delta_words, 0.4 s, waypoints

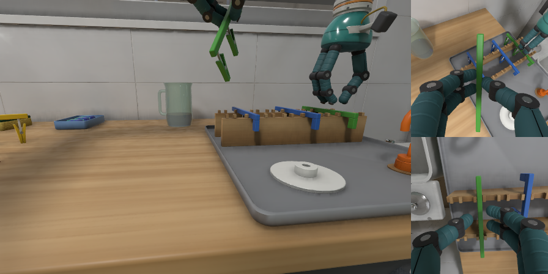R 273 13 398, 0 100 0, -99 0 -12, 18, tips 0 -18 146, 12 17 147, -12 17 147. L 34 -116 328, 34 73 59, 89 -5 -46, 3, tips 0 10 145, 12 -11 146, -12 -10 147. Base. Head 0 14. Camera 1001, 0 25 97, 100 0 0

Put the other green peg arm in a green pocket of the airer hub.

R left 1 down 26 away 8 tipaway 0 close 1t500501500i500499500m500499500 L right 0 close 3t500490496i500507497m500508497 B500500500
